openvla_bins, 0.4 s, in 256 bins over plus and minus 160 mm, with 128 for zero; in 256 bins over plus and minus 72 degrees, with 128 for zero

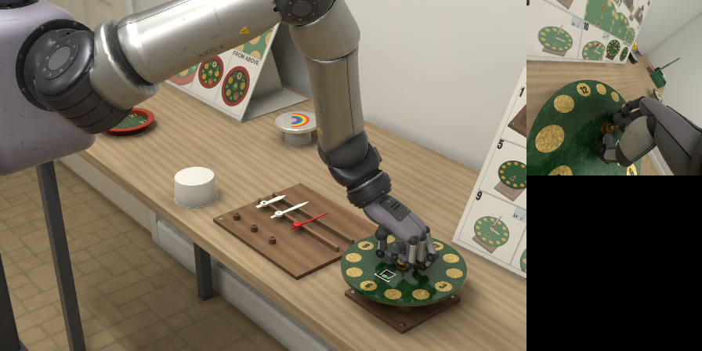R 203 131 1208, 4 88 47, 82 24 -52, 13, tips 14 21 90, 14 57 92, 6 36 62, -8 34 55. Base. Camera 747, -4 -88 -47

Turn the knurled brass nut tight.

129 127 128 126 70 98 43 128 128 128 128 128 128 128 127 129 128 128 128 128 128 128
